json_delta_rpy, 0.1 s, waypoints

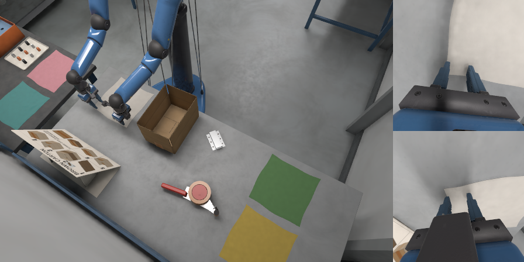R 540 -123 27, 0 17 -98, -100 0 0, 39. L 543 85 29, 0 -17 -98, -100 -1 0, 41. Base. Camera 864 823 1239, -34 -26 -90, -52 85 -5

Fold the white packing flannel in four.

{"right": {"position": {"x": 0.0, "y": 0.0, "z": -9.3}, "rotation": {"roll": -0.1, "pitch": -0.4, "yaw": -0.1}}, "left": {"position": {"x": 0.5, "y": 0.0, "z": -10.4}, "rotation": {"roll": -0.4, "pitch": -0.8, "yaw": 0.0}}, "base": {"forward": 0.1, "left": -0.2, "turn_left": 0.0}}
